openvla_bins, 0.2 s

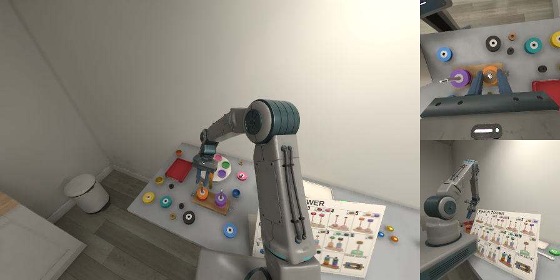R -39 200 737, -17 95 26, -92 -25 30, 28. Base. Camera 780, 0 -76 -65

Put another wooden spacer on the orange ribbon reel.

128 130 130 128 128 128 0 128 128 128
